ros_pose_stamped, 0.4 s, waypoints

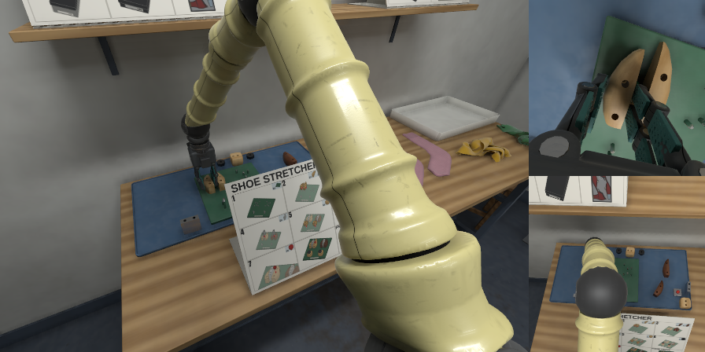R 820 -216 55, 0 -1 -100, -10 -99 1, 36. Base. Head -31 39. Camera 123 -44 639, 66 -40 -63, -51 -86 0
pose: {position: {x: 0.8202, y: -0.2161, z: 0.0550}, orientation: {x: 0.999, y: -0.050, z: -0.001, w: 0.005}}
gripper: {position: 0.0359}
base: {forward: 0.0000, left: 0.0000, turn_left: 0.000}
head: {pan: -0.540, tilt: 0.686}

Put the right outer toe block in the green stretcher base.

pose: {position: {x: 0.8206, y: -0.2158, z: 0.0664}, orientation: {x: 0.999, y: -0.050, z: -0.002, w: 0.001}}
gripper: {position: 0.0448}
base: {forward: -0.0003, left: 0.0000, turn_left: 0.000}
